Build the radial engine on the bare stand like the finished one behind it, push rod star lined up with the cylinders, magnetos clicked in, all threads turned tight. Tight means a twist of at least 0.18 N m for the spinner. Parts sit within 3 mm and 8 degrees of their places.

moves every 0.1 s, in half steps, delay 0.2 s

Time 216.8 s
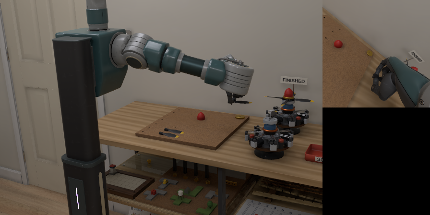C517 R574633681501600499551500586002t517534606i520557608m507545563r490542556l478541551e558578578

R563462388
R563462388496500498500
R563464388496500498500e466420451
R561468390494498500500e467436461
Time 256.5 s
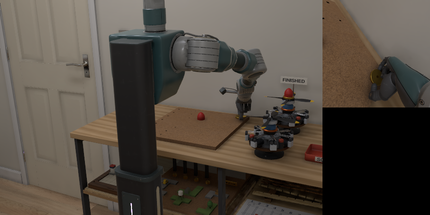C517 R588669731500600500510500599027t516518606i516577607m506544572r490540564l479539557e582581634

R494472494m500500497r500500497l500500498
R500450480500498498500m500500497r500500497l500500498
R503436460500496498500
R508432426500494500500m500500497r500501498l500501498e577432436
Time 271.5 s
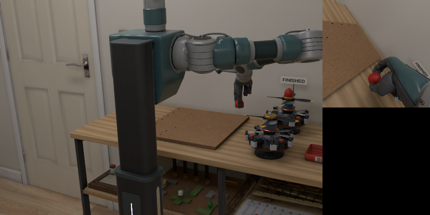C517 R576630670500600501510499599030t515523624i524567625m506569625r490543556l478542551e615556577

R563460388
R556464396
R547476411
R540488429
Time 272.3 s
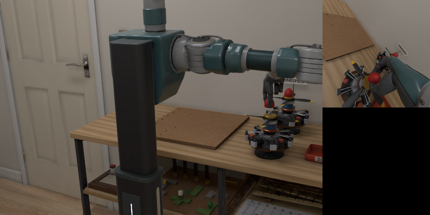C517 R598618632500600501510499599030t515523624i524567625m506569625r490543556l478542551e602560526

R496502500
hold
hold
R496502500
R498506500502500500500
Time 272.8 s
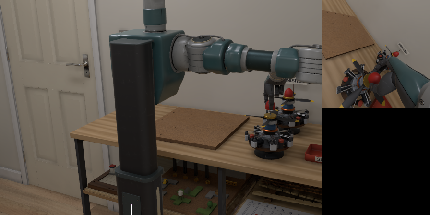C517 R599620631501600500510500599030t515523624i524567625m506569625r490543556l478542551e602560525

R498510498504500500500
R498512496
R496510498502500500500
R496508500
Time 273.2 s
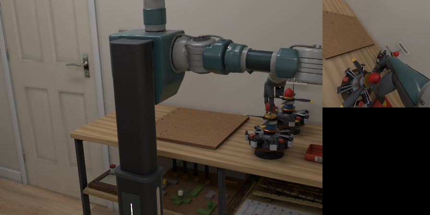C517 R599622631500600502510498599030t515523624i524567625m506569625r490543556l478542551e602561525

R496508502
R498508500
R498508500
R496508500
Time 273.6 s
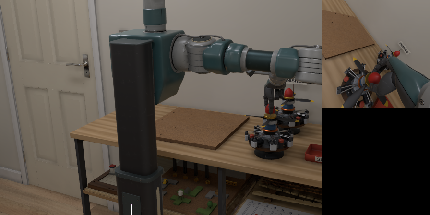C517 R599624631500600502510498599030t515523624i524567625m506569625r490543556l478542551e602561525

R496506500
R496504500
R496502500
hold
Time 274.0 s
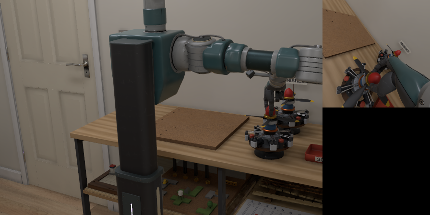C517 R599626631500600502510498599030t515523624i524567625m506569625r490543556l478542551e602560525

hold
R496502500498520502500
R498502500498540504500
R498500500498554504500
R498500500498562502500
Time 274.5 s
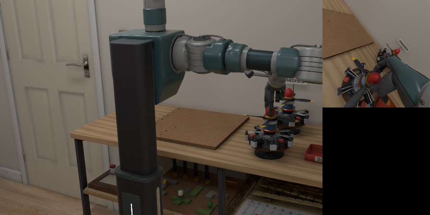C517 R599626631499600501519499598030t515523624i524567625m506569625r490543556l478542551e602560526

R496502500498576500500
R496500498498588500500
R496500498498596500500
R498500498498600500500e540488601
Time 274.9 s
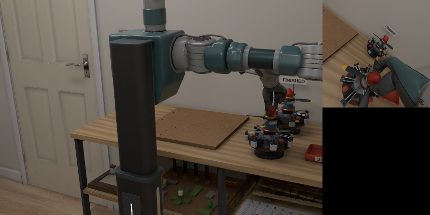C517 R599626631498600501561501579030t514523624i524567625m506569625r490543556l478542551e605560530

R496500498498600500500
R496500498498600500500
R496500498498600500500
R496500496496598500500
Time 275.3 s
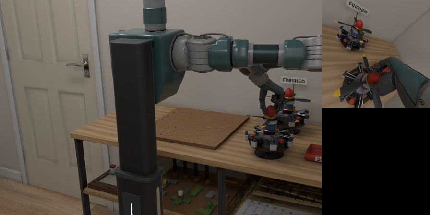C517 R600626631498600502598502522030t515523624i524567625m507569625r490543556l478542551e612558550

R496500496496584502500
R496500498498564502500
R496498498500536500500
hold
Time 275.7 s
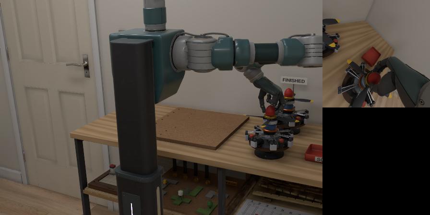C517 R600626630498600501591502460030t515523624i524567625m507569625r490543556l478542551e615559568

R496500498
hold
Rt501514497i499493498m499493498
R496498498500496502500t500505499i499497499m500497499
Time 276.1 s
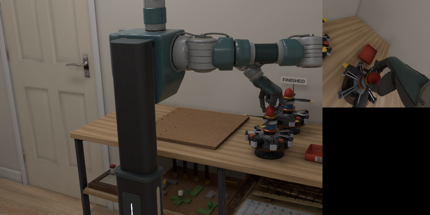C517 R600626630499600501587502450030t516523624i524567625m507569625r490543556l478542551e615560571

R496498496500492502500t500499500i500501500m500501500
R496498496500484500500i500501500
R496498498500476500500t499499500i500502500m500502500
R496498500500456500500t499498500i500502500m500503500
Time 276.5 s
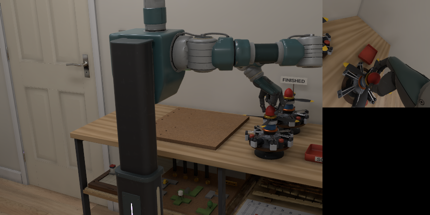C517 R600626630498600501588502453033t517521624i524569625m506570625r490543556l478542551e615560571

R498500502502434500500t499495500i500506500m500505500r500500501l500500501
R498500502502408500500i499506500m500505500r500500503l501498503
R496498502502392498500t499499500r500499503l501497504
R496498500502382498500r500498506l500499504
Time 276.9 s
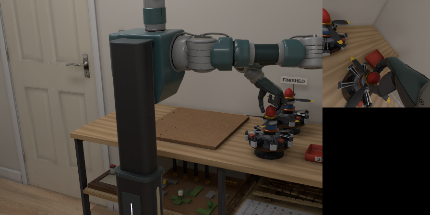C517 R600626630497600501599503487041t516518625i524574625m506574625r490543556l478542551e615559564

R496498500502380500500r500499504l500499503
R496498502504388500500r500500504
R496498502504400500500r500500502l501500502e457504408
R496500502504410498500r500500502
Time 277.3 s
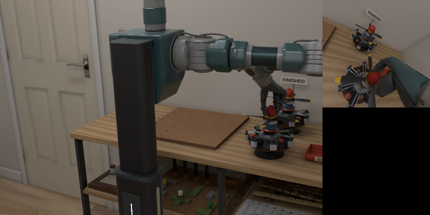C517 R600626630497600499577502564044t515518625i523576625m506576625r490541562l478539556e610559541

R498498502504418500500r500500502l500500502
R498498500504422500500
R500498500504424500500r500499501
R500498500502426500500l501500501
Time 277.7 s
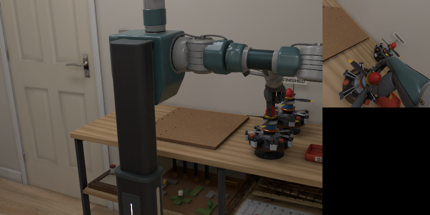C517 R599626631498600500525501597044t515518625i523576625m506576625r490541565l478539558e603560527

R498498500502426500500
R496498500502424500500
R496500500502416500500
R496498500502406500500
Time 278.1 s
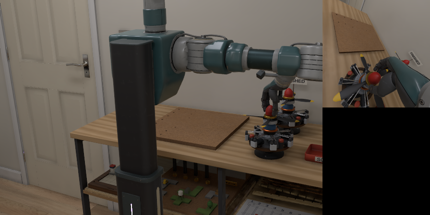C517 R600626630498600500474499596044t515518625i523576625m506576625r490540566l479539560e604559528

R496498500502396500500
R496498498502388500500
R496498498502382500500
R496498498502378498500
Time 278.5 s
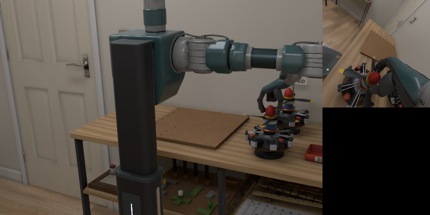C517 R600626630498600501419498559044t515518625i523576625m506576625r490540566l479539560e609560539

R498498498502378498500
R498500496500378498500
R498500496500380498500
R498500496500380498500
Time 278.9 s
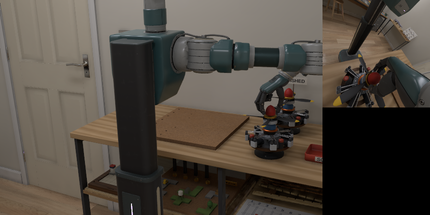C517 R600626630498600502402498478044t515518625i523576625m506576625r490540566l479539560e614562558

R500500496500388498500e503452568
R500498496500408496500
R500496498500438496500
hold
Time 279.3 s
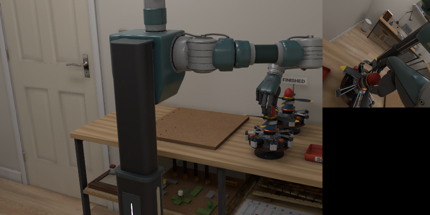C517 R600626629497600501448500414044t515518625i523576625m506576625r490540566l479539560e615561574

R500500498500492500500
hold
hold
R496498500500504498500t500505500i500495500m500495500
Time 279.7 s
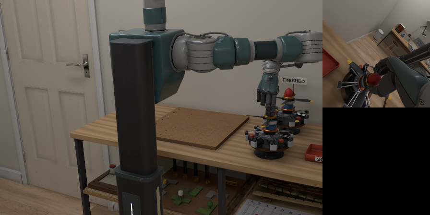C517 R600626629498600501466500406044t515518625i523576625m506576625r490540566l479539560e615557577

R496498502500508498500
R498498500500510498500t500505500i500495500m500495500
R498498500500510500500t500499500i500495500m500495500
R498498498500516500500i500495500m500495500
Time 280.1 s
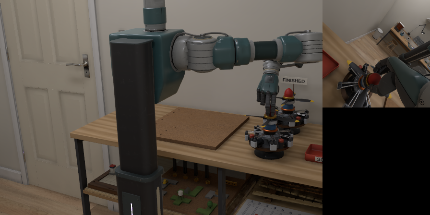C517 R601626630498600501463500407037t515520625i523572625m506572625r490540566l479539560e615557577

R496498498500526500500i500495500m500499500
R496500500500546500500i500495500m500501500
R496500502500568500500i500495500
R496500502498592500500t501505499i500498499m500497499e501502454
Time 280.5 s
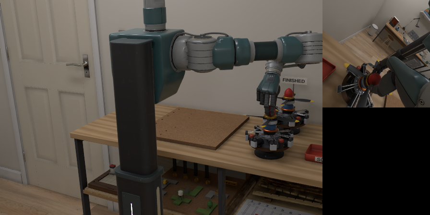C517 R601626629498600501450500414034t515519625i524566626m507570626r490540566l479539560e615558576

R494500502498610500500t501512498i499495498m500493498r500500498l500500498
R494500504500618500500t501517496i498492497m499490497r500500497
R496498504500618500500t501516497i498491498m499490497l501500497
R496498506500618500500r500500497e484498400
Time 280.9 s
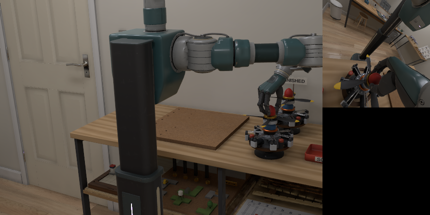C517 R600626629499600500407499464030t516522624i524566625m507570626r490540565l479539558e615559567

R498500506500620500500t500515497r500500497l501500497
R498500506500620500500i498490497r500500497
R500500504500618498500t498515496r500500497l500500498
R500500504500606498500r500500497l500500498
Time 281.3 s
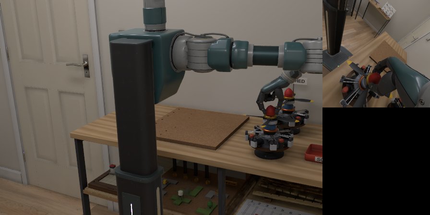C517 R599626630498600500411498546029t517523624i524566626m506569625r491540561l480539555e612559547

R500500504500594498500
R502500504500584498500
R502498502500578498500t498516496r499501499l500501499
R502498502500574498500
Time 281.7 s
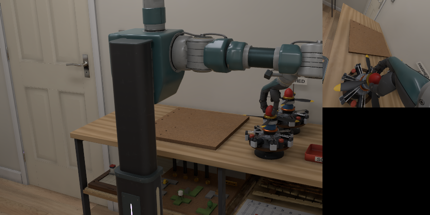C517 R599626630497600500457499590029t516523624i524565625m506569625r491540558l479539553e605559531

R502500500498574498500
R502500500498574498500i499492498r500501499l500501499
R504500500498576498500
R504498498498578498500
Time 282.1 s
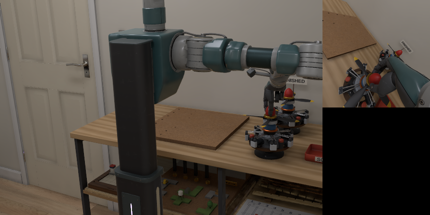C517 R599626631496600501516500599029t515523624i524565625m506569625r490540557l479540552e603558527

R502498498496588498500r500502499l500501499
R502498496496600498500
R502498494496610498500e542504602
R502498494496616498500
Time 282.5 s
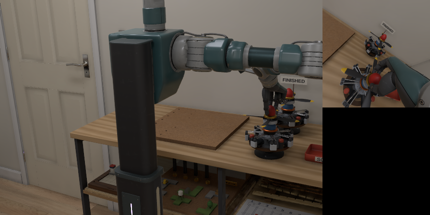C517 R599626631496600501568502573029t515523624i525565625m506569625r490542556l478542551e606559532

R503498492496620498500e534498629
R501498492496620500500
R499496492494606500500
R497498492494586500500
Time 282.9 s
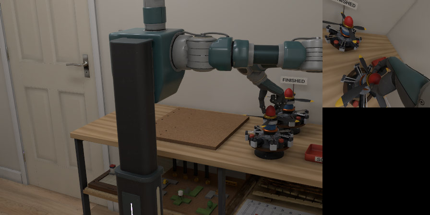C517 R600626631497600503599503511029t515522624i525565625m506569625r490543556l478542551e613560554

R497498492496554500500
R495496492498524500500
hold
hold
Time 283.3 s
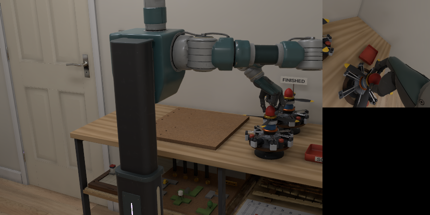C517 R601626631498600502587503451029t516522624i525564625m506568625r490543556l478542551e615562570

R496498498500500500500
hold
hold
hold
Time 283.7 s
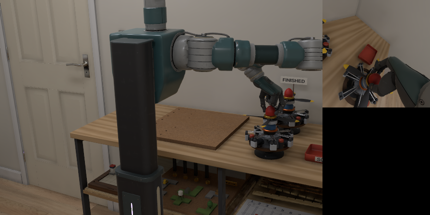C517 R601626631499600503586502449029t516522624i524564625m506568625r490543556l478542551e615562570

hold
R496498500500500500500
hold
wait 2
R496498500500500500500
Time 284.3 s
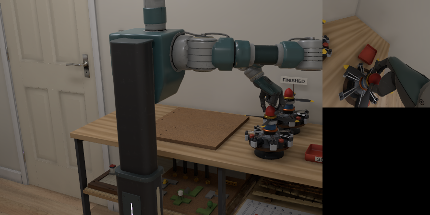C517 R601626631499600503586502448029t515522624i524564625m506568625r490543556l478542551e615562571

hold
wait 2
R494498496498494502500t498512497i499495498m500494498
R494498494498488502500t499504499i500498499m500498499
R493498491498480502500t500499500i500501500m500501500
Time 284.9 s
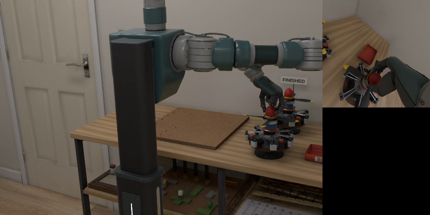C517 R601626631499600503586502448029t515522624i524564625m506568625r490543556l478542551e615562571

R492496493498472500500t500499500i500501500m500501500
R494498496500454500500t499498500i499501500m500502500
R496498498500432500500t499498500i499501500m500502500
R496498500502406500500t499495500i499506500m500505500r500499501l500499501
